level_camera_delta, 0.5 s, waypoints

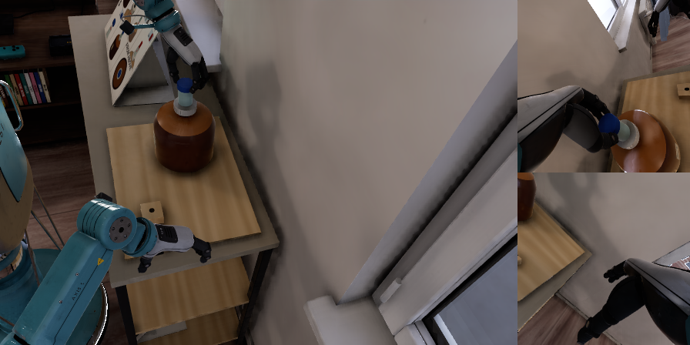R -57 786 423, 0 100 0, 94 0 34, 96, tips 15 -12 123, 21 106 124, 4 106 125. L -80 693 856, 1 100 0, -89 1 45, 34, tips 15 -22 124, 24 -71 125, 6 -71 126. Camera 955, 11 76 65, 99 -14 0

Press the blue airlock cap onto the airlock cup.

R500500500 L500512500500500500485t503464486i498519495m500519493
